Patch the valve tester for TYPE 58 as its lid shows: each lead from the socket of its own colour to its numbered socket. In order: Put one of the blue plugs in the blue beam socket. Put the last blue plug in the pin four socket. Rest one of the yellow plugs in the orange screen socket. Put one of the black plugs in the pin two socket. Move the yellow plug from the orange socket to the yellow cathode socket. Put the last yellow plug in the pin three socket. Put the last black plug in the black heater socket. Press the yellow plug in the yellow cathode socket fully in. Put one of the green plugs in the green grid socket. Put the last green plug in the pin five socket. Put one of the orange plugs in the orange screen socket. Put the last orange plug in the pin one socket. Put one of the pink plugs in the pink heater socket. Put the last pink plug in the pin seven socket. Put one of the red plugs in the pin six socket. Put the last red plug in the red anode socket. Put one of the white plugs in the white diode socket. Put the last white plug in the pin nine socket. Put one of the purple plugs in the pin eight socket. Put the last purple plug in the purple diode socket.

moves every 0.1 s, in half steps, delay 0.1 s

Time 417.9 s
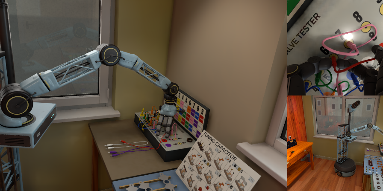C520 R557689623505599490456494411006t500481656i530594676m500511658r470595676e458568591

R495492496t500499501i500521488m500505501r500522488
R493484499499500502500t500493502i500522486m500513502r500520488
R487472503t500489501i500516489m500518501r500516489
R480460509t500488500i500512491r500507494
R466458516t500493500m500507500e477458499
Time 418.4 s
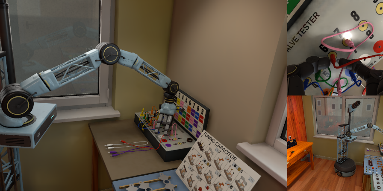C520 R555685623504599490456493411026t500474659i530620661m500524660r470618663e456563591

R457458521t500498500r500505496
R454450521
R457442521t500501500r500505496
R465448517r500503497
R477460512m500499500
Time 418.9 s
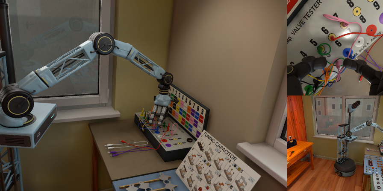C520 R545674628504599490456493411035t500470658i530624657m500528660r470623659e448553592

R488480505r500502498
hold
Rr500504496
hold
R498500499
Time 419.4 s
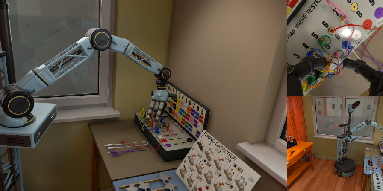C520 R542668630504599490456493411034t500470658i530624657m500527660r470622659e445549592

R490500497r500504496
R475504492t500502500m500498500r500503497
R451506488500502500500t500505500m500495500
R430510481m500495500
R408516476498502499500t500504500m500495500
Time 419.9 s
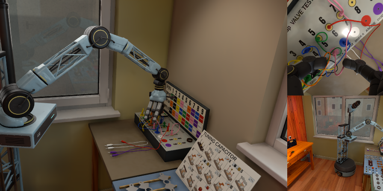C520 R534670628504599490455493411029t500472658i530624657m500525660r470621660e440542591

R395526473498502499500t500503500
R391538472t500499500m500499500
R394548472500502500500t500501498i500499500m500496498r500503498e460464498
R398560473t500500499i500500499m500499500r500504497e471476504
R401570475498502499500i500501499m500499499e477490512
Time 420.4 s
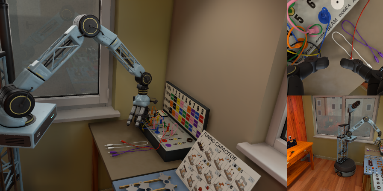C520 R508679621505599490454494412021t500475658i530623658m500520659r470622659e428531591

R405576476t500503499i500498502m500496498r500499500e483500520
R410574477500502500500t500500501i500501500m500501500r500501499e485506527
R421564479500502500500t500502500m500502501r500503497e481510536
R434552482t500501501r500505496e481514536
R453536487499502502500r500504496e488510524
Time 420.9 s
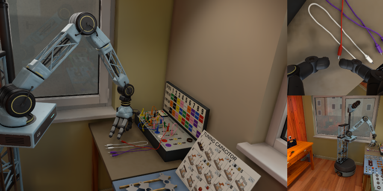C520 R485698615506599489452494412020t500476658i530625657m500520659r470622659e423532598

R472522490r500502498e497506513
R488510495e501504506
R496504499e502502501
hold
hold
